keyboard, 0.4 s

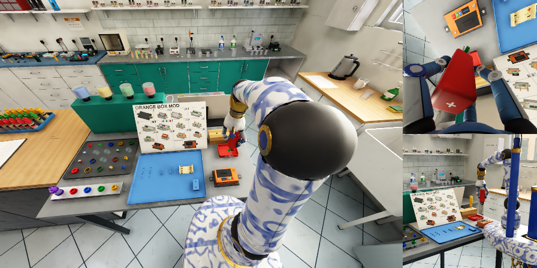R 139 486 422, -1 100 1, -69 -1 72, 24, tips 0 -47 146, 4 5 145, -5 4 145. Base. Camera 716, 0 73 68, 100 0 0

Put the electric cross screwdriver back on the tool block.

> a41 r17 w89 q25 z15
